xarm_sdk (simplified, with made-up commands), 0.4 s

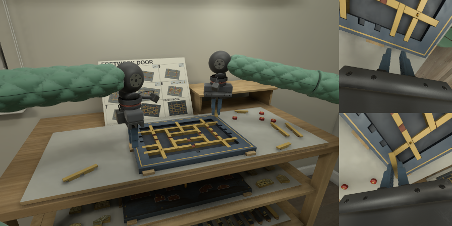R 801 -172 73, 0 0 -100, 39 92 0, 11. L 658 198 71, 0 0 -100, -99 -11 0, 21. Base. Camera 65 252 416, 88 -26 -39, -29 -96 -1
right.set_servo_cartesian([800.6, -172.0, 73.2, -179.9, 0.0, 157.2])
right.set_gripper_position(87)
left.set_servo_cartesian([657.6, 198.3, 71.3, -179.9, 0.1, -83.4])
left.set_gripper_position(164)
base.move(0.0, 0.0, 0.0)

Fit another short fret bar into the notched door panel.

right.set_servo_cartesian([787.7, -93.6, 73.6, -180.1, -0.2, 140.7])
right.set_gripper_position(2)
left.set_servo_cartesian([629.8, 287.9, 71.2, -179.9, -0.2, -74.5])
base.move(0.1, 0.0, 0.0)
